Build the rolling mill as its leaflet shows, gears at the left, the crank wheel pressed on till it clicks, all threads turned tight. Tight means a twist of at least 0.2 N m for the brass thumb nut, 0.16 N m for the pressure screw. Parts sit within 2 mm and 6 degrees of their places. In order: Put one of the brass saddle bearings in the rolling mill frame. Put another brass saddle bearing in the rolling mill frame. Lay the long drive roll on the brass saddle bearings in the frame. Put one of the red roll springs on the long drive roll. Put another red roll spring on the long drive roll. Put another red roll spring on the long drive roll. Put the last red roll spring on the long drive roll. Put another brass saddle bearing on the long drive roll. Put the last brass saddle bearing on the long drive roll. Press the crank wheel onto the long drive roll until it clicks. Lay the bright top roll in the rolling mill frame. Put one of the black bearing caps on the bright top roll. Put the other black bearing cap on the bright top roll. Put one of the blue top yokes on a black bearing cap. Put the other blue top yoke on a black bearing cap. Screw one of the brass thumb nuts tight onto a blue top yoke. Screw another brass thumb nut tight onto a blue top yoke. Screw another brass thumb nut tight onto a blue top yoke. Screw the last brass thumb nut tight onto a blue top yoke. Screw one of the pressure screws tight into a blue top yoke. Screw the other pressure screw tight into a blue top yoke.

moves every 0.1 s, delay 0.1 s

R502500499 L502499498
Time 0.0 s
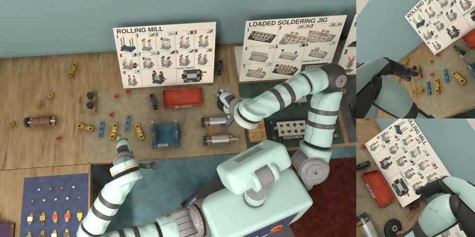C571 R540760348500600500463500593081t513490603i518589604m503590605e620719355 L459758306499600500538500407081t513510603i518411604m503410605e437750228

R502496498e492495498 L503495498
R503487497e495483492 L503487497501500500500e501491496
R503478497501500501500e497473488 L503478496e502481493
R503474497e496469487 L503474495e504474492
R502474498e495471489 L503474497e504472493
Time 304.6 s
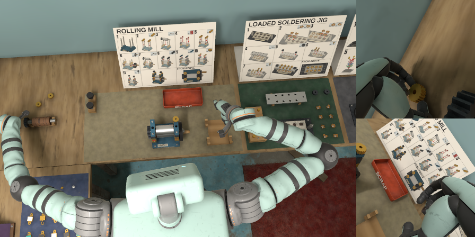C571 R541787351501600499457501590023t513515590i513564592m505537562e619754302 L315839355500600500590500457017t514482591i514442592m505464563e367780279

Lt500496500i500505500
Li501505500
Lt500501500i500501500
Lt501497499i501504498m500500499
Lt501493497i501507496m500500497
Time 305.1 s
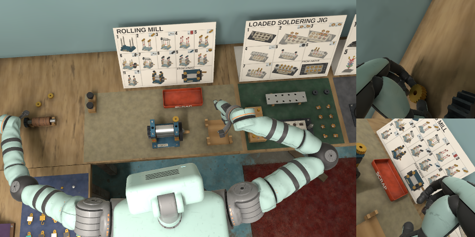C571 R541787351501600499457501590023t513515590i513564592m505537562e619754302 L315839355500600500590500457013t514480591i515446592m505464563e367780279

Lt501490496i502509495
Lt500492497m500500497
Lt501491497i502510496m500500497
hold
Lm500500497
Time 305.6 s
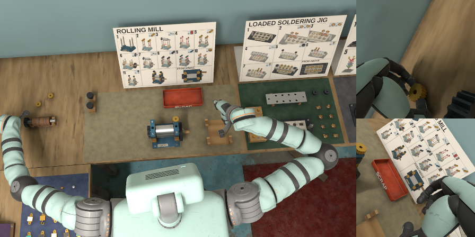C571 R541787351501600499457501590023t513515590i513564592m505537562e619754302 L315839355500600500590500457010t514478590i516446592m505464558e367780279

L501496499t500492497
L502484499500501500500
L505472498500502500500i501511495m500500498
L515464497500505500500
L525462496500508500500
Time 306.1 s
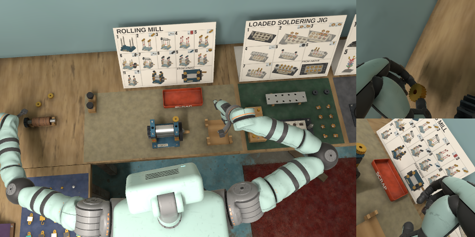C571 R541787351501600499457501590023t513515590i513564592m505537562e619754302 L317831355500600500589500455010t514477591i515446592m505464555e366777276

L536467494500512500500m500499498
L545473494500515500500e490475477
L551480493499517499500e493477479
L553485493499518499500e495481483
L553488493500518499500e496483485
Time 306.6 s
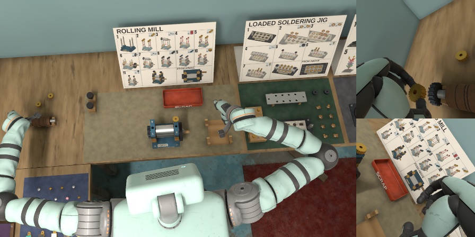C571 R541787351501600499457501590023t513515590i513564592m505537562e619754302 L339817353499600501575501434010t514477591i515446592m505463553e360765263

L554491492500518498500e498488490
L554490493499519499500e499488494
L554489492499519499500e499489495
L554491492500518499500
L553490493500518499500
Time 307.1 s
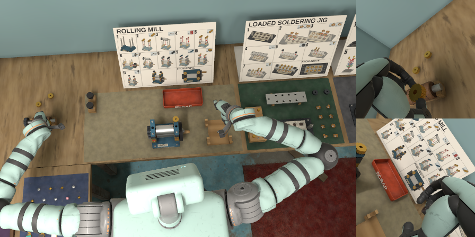C571 R541787351501600499457501590023t513515590i513564592m505537562e619755302 L368813349499600500548501412010t514477591i515446592m505463553e359757257

L554490493500519499500
L554491493500519499500
L554491493499518498500
L554490492499518499500
L554490492500519499500
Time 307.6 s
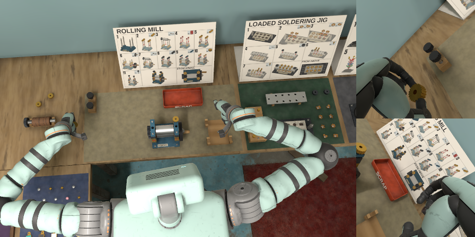C571 R541787351501600499457501590023t513515590i513564592m505537562e619755303 L397808346499600500516500401010t514477591i515446592m505463553e359758260

L554490493500519499500
L555490493500519499500
L554490493500519499500
L554490493500519499500
L555490493500518499500e517522538
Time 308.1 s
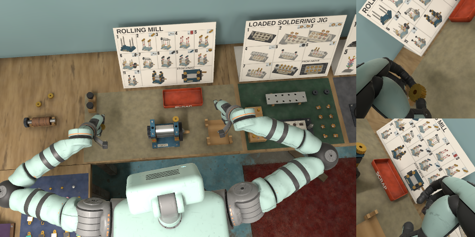C571 R541787351501600499457501590023t513515590i513564592m505537562e619755303 L427804343500600500481500402010t514477591i515446592m505463553e362766273

L554490493500518499500e522520541
L554490492500519499500e525515542
L554491492500519500500e528512542
L553491493500518500500e532509542
L550492493500517499500e533509537
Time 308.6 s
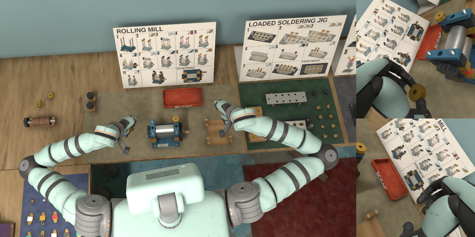C571 R541787351501600499457501590023t513515590i513564592m505537562e619754302 L456800339499600500448500414010t514477591i515446592m505463553e374775295

L545495493500516499500
L532501495500511499500
L519507496500506499500
L508506497500503499500
hold
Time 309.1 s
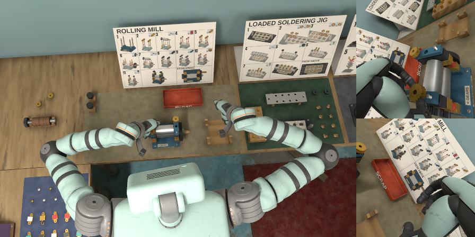C571 R541787351500600499457501590023t513515590i513564592m505537562e619754302 L475801337500600500432500427010t514477591i515446592m505463553e388779310

hold
hold
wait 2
L499499499
L498499499
hold
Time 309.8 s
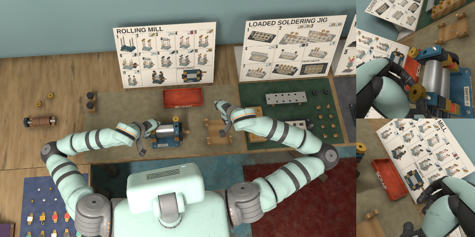C571 R541787351500600499457501590023t513515590i513564592m505537562e619754302 L475801337500600500431500427010t514477591i515446592m505463553e388780309

hold
hold
L501502499t501488495i503514493
L501504499500501500500t501488494i503515492
L500504499t501487494
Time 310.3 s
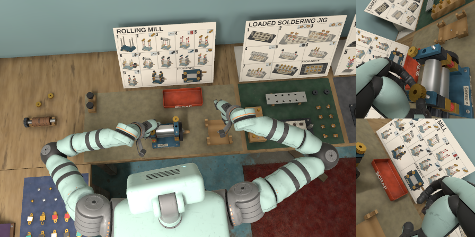C571 R541787351500600499457501590023t513515590i513564592m505537562e619754302 L475802337500600500431500427010t514477591i516447592m505463553e388781309

L500503499
L500503498
L500502498
hold
L499499499
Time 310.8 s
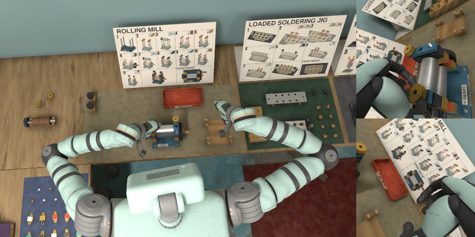C571 R541787351500600499457501590023t513515590i513564592m505537562e619754302 L475804337500600500431500428010t514477591i516447592m505463553e388783308

hold
hold
L500499499500523501500t503481491i503520488e498504496
L500499499500547501500t503479488i503522485
L500499499500554499500t503477488i504523485e503502501
L500499499499554499500
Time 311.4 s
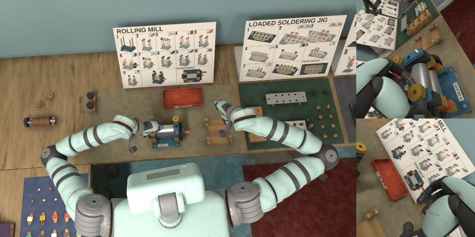C571 R541787351500600499457501590023t513515590i513564592m505537562e619754302 L475805337499600500406499466009t514476590i515447592m505463553e388783307

L500499499500555500500t503478488e519497517
L500499499500552499500t502483492i503518490
L500499499500532499500t501494498i501507498
L499499499500511500500t500501500i500500501
Li499499500
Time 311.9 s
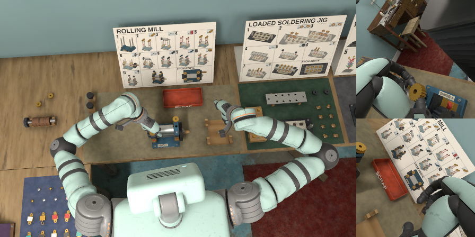C571 R541787351500600499457501590023t513515590i513564592m505537562e619754302 L475804337501600500410501544010t515477591i515446593m505463553e395782314

Lt499502500i500499499
Lt499503500i500499499
Lt499504499i500498499
hold
Lt500500499
L495498497t500499500i500498500m500500502
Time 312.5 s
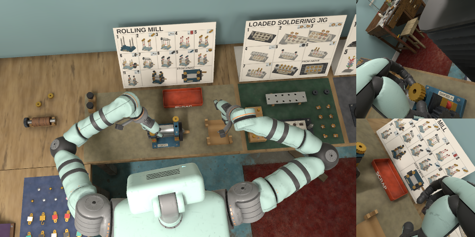C571 R541787351500600499457501590023t513515590i513564592m505537562e619754302 L475805337500600500410500544016t513481590i515443592m505463553e396781314

L491497495i500499500m500500505
L485498492
L483499490m500501504
L502499486i500502499
L522499486m500501502
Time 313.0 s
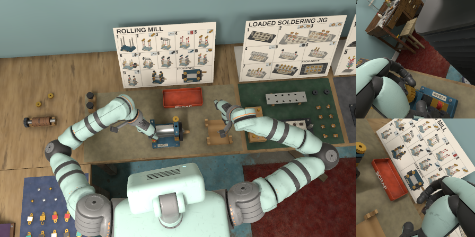C571 R541787351500600499457501590023t513515590i513564592m505537562e619754302 L470804334500600500410500544016t513481590i515440592m505463558e391781311

L521499499t501499500m500500503
L511498514
L511499518500500500500t500499500
L514499518e520502511
L500499519t493496498
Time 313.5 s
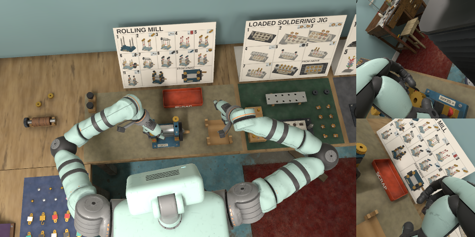C571 R540787350501600499457501590023t513515590i513564592m505537562e619754302 L477804336500600500410500544019t523484592i514441591m505464561e397781315

L484499515t493494497
L483498498t497497499m500500501
L489498482t498499500
L486499479
L483499481t500501500
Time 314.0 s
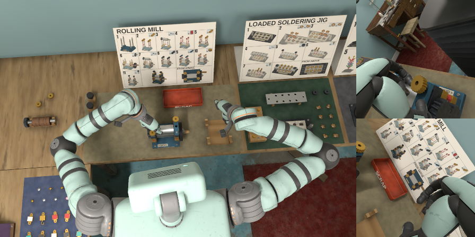C571 R542787351500600499457501590023t513515590i513564592m505537562e620754302 L474804339500600500410500544016t514479590i514438592m505464562e395781314

L500499482i501506499
L522500485
L522499500i500501500
L511498515
L511499518
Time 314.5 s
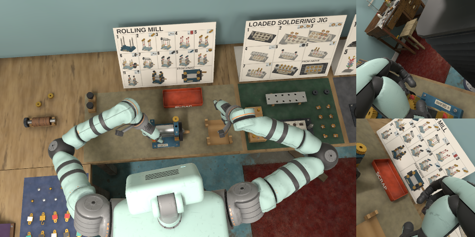C571 R541787351501600499457501590023t513515590i513564592m505537562e619754302 L476804332500600500410500544015t515480590i514442591m505464562e395781314

L514499518t495499500
L499499519t490495499e507501504
L484499516t490493497
L483499499t496497499
L489498481t500499500
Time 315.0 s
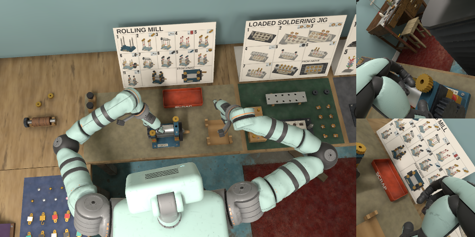C571 R541787351500600499457501590023t513515590i513564592m505537562e619755302 L475805342500600499410500544015t514480591i514442591m505464562e398781316

L486498478t502501500
L483499481
L501500483t501501500
L522500485i500503499
L521499499i500501500
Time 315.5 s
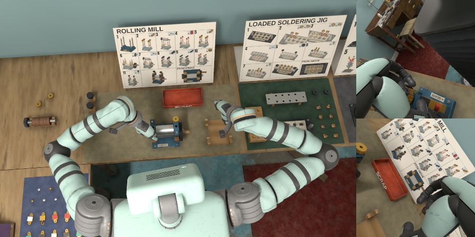C571 R541787350501600499457501590023t513515590i513564592m505537562e619754302 L471805332500600500410500544015t514480590i514441592m505464562e392781311

L511498514
L511498518i500499500
L514499518
L500499518t492496498
L484499515t493494497
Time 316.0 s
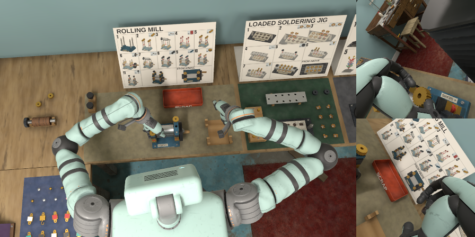C571 R540787350501600499456501590023t513515590i513564592m505537562e619754303 L478805338500600500410500543020t521485593i514441591m505464562e399781317

L482498499t497497499e487502491
L488498482t499499500
L486499478
L483500481i501504499
L501499483i501507499
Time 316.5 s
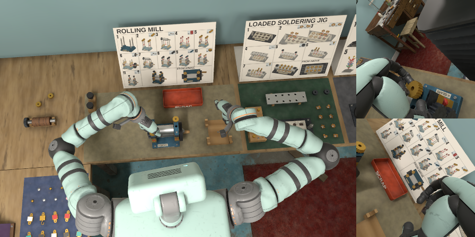C571 R542787351500600499457501590023t513515590i513564592m505537562e619754302 L472805336500600500410500544017t514479590i513436592m505464562e393781312

L522499485i500503499
L522499500i500501500
L512499514i500499500
L511499518
L514499518
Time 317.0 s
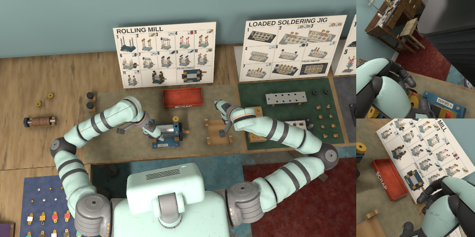C571 R541787351500600499457501590023t513515590i513564592m505537562e619754302 L477805334500600500410500544017t519482591i514442591m505464562e396782314

L500499519t492496498
L484499515t493494497
L483498498t497498498
L489498481t499500500
L486499479e487505488
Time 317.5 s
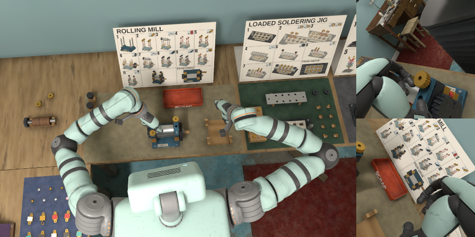C571 R542787351500600499457501590023t513515590i513564592m505537562e619754302 L474805341500600500410500544015t514479590i514441591m505464562e396780315

L480499483
L485499490i501506499
L494499497
Li500501500
hold
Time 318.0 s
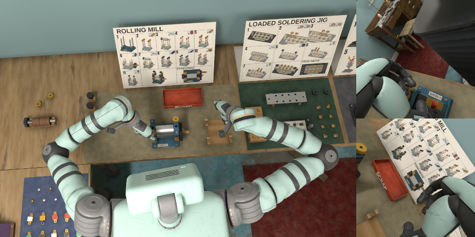C571 R541787351501600499457501590023t513515590i513564592m505537562e619754302 L468805334500600500410500544015t514480590i514442591m505464562e390781310

hold
hold
L515499491
L529499486
L522499499
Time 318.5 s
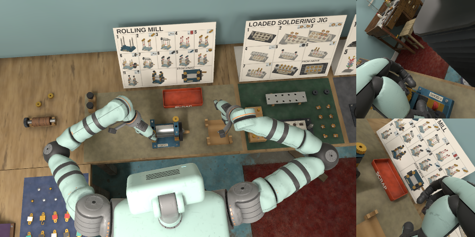C571 R541787351501600499457501590023t513515590i513564592m505537562e619754302 L471805333500600500410500544015t514480590i514442591m505464562e391781311

L510499514
L511499518
L514499518
L500499519t491495498
L484499515
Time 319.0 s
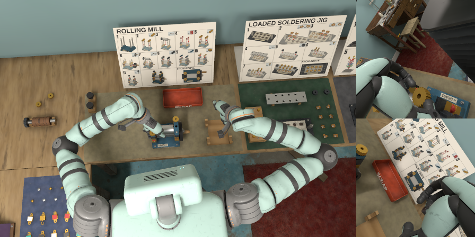C571 R540787350501600499456501590023t513515590i513564592m505537562e619754303 L478805338500600500410500543020t520485593i514442591m505464562e399781316

L482498499t497497499
L488498482t500499500e488505490
L486499478t501500500
L483499480t501501500
L501499483i501506498
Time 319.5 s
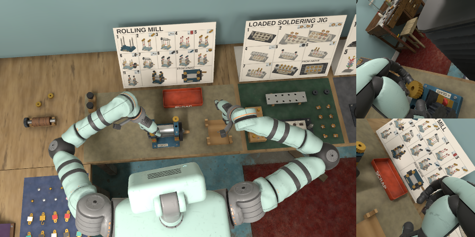C571 R542787351500600499457501590023t513515590i513564592m505537562e619754302 L472805336500600500410500544017t514479590i513436593m505464562e393781312

L522500485
L522499500i500501500
L512498515
L511499518i500499500
L514499517i500499500
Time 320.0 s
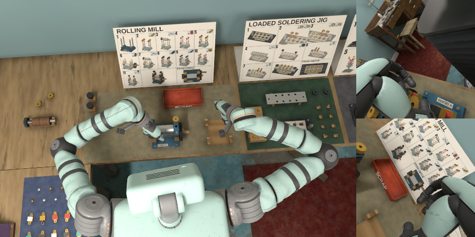C571 R541787351500600499457501590023t513515590i513564592m505537562e619754302 L477805334500600500410500544017t520482591i514442591m505464562e396782314

L500499518t493495498
L483499514t493493497
L482498498t497497499
L489498482t499500500
L486499479e487505489
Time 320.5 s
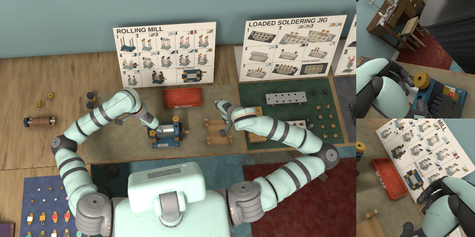C571 R542787351500600499457501590023t513515590i513564592m505537562e619754302 L474805341500600500410500544014t513479590i514441591m505464562e396780315

L483499481i501504499
L501499483i501507499
L522499485i500503499
L521499499
L511499514i500499500
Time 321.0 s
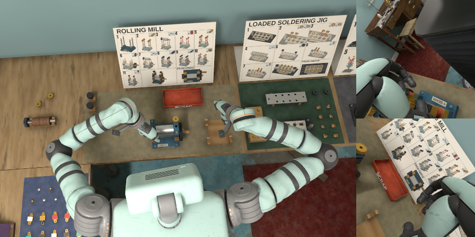C571 R540787351501600499457501590023t513515590i513564592m505537562e619754302 L474805331500600500410500544015t514480590i514442591m505464562e394782312

L511499518
L514499519t495499500
L499500521t489496499
L484501518t486493498
L484500500
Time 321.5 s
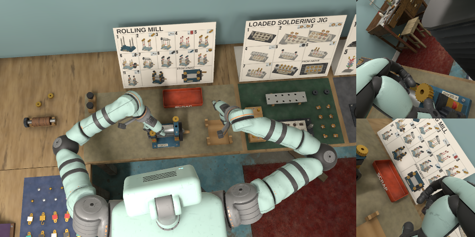C571 R540787350501600499457501590023t513515590i513564592m505537562e619755303 L477805340500600500410500544017t519482591i514441591m505464562e399781317

L490498482t499499500e488504490
L486497477t501501500e487504488
L482498479
L500500482i501506498
L522500486i500503499
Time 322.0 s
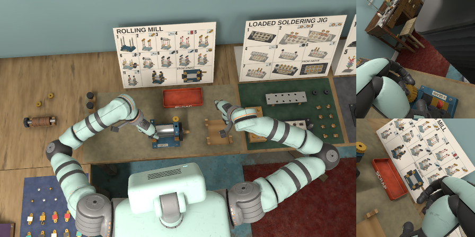C571 R541787350500600499457501590023t513515590i513564592m505537562e619754302 L470805334500600501410500544016t514480590i514439592m505464562e391781311

L522499501i500501500
L512498515
L511498518
L514499517t495498500
L500499517
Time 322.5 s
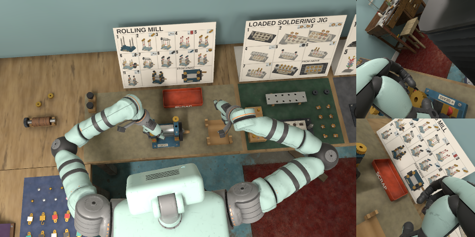C571 R540787350501600499456501590023t513515590i513564592m505537562e619754302 L477805336500600500410500544019t522484592i514442591m505464562e397782315

L483499514t493494497
L482498499
L489499482t499499499
L486499479t501500500e487505488
L483499481
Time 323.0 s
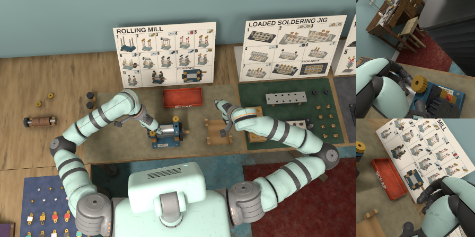C571 R542787351500600499457501590023t513515590i513564592m505537562e620754302 L474805339500600500410500544016t513479590i513438592m505464562e395781314

L500499482t501501501
L521499485i500504499
L522499500i500501500
L512499514
L511499518i500499500
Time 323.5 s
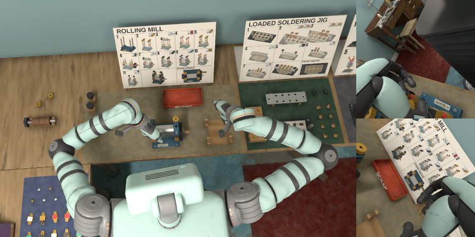C571 R541787351501600499457501590023t513515590i513564592m505537562e619754302 L476805332500600500410500544015t515480591i514442591m505464562e395782313

L516499516
L515499512t489496498
Lt484493497
Lt483491495
Lt487489494
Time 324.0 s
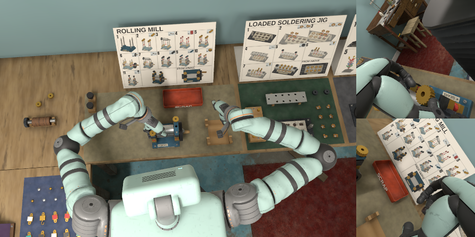C571 R539787350501600499456501590023t513515590i513564592m505537562e619755302 L479805338500600500410500543022t523487593i514441591m505464562e400781317

Lt496495497
Lt501500501
L496498497t503502502
L496498497t503503502
L497498498t502502501
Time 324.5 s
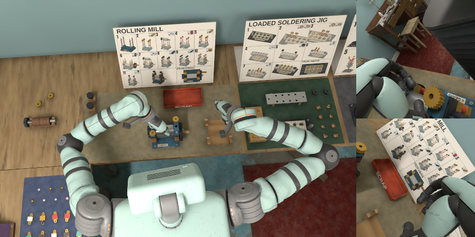C571 R541787350501600499457501590023t513515590i513564592m505537562e619754302 L482805338500600500410500544013t512478589i514441591m505464562e401781317

hold
Lt502501501
Lt502501501
hold
L495499500t502506500i499496500
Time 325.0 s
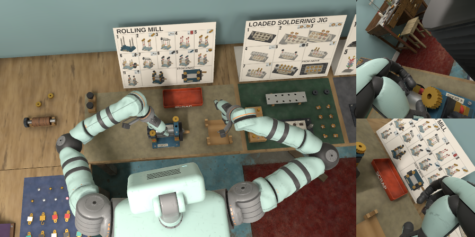C571 R541787351500600499457501590023t513515590i513564592m505537562e619754302 L481805338500600500410500544015t513480591i514441591m505464562e401781317

L487498504t502507500
L484497506t503508500
L490498503t501503500
L497499499499498500500t499499500
L499499497497493501500
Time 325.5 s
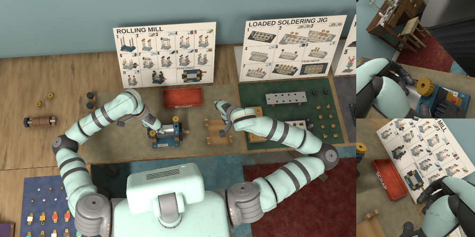C571 R541787351500600499457501590023t513515590i513564592m505537562e619754302 L476805340500600500410500544024t515487591i514437591m505464562e398780316

L498499496495488501500
L497498496494485501500e493503494
L497498495494483501500e493503494
L497499494494483502500e492501494
L497499495493483502500
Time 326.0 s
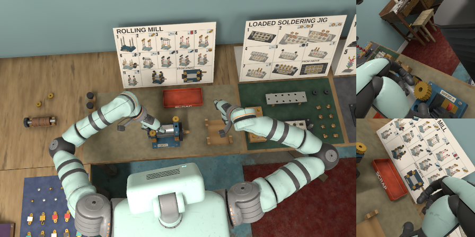C571 R541787351500600499457501590023t513515590i513564592m505537562e619754302 L476804338499600491402501522022t514485591i514437591m505464562e394781313

L497498495493483501500
L497499495493484500500
L498499497493484499500
L498499498493483498500
L499499499493483498500
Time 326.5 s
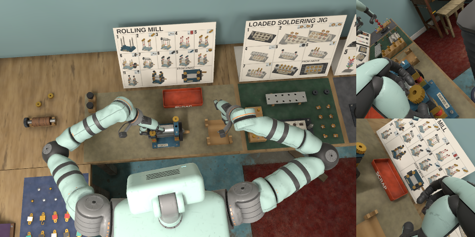C571 R541787351500600499457501590023t513515590i513564592m505537562e619754302 L474804336503597478401501490022t514485591i514437591m505464562e389780310

L499499499494483498500
L499499499494483498500
L499499499494483497500
L499499499493483497500
L499499499493484497500e494505491
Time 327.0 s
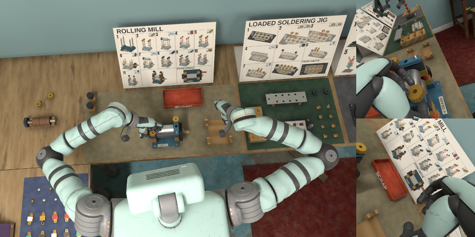C571 R541787351500600499457501590023t513515590i513564592m505537562e619754302 L474805336516594469409502458022t514485591i514437591m505464562e384781305

L499499499494483497500
L499499498495483496500
L499499499495483495500
L499499499496483495500
L499499498496484495500
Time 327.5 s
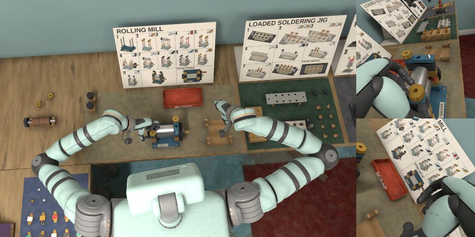C571 R541787351500600499457501590023t513515590i513564592m505537562e619754302 L475804336534588466428501431022t514485591i514437591m505464562e380783299

L499499498496484494500
L499499499496483494500e497512486
L499499499496483494500
L499499498497484495500
L500499498497486495500
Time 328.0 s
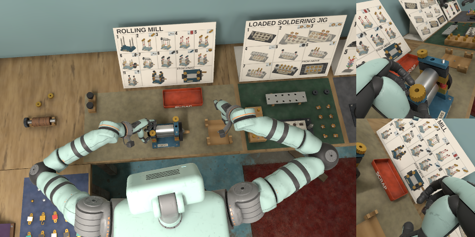C571 R541787351500600499457501590023t513515590i513564592m505537562e619754302 L475804336553581473454501411022t514485591i514437591m505464562e378788292

L500499499498489496500
L500499499499493498500
L500499499499497499500
hold
hold
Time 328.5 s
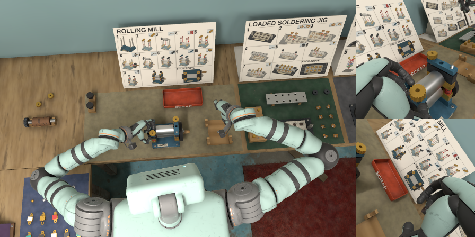C571 R541787351500600499457501590023t513515590i513564592m505537562e619754302 L475804336562576481470500405022t514485591i514437591m505464562e378791288

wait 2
L501499499
L503500500
L503500500
L501499500
hold
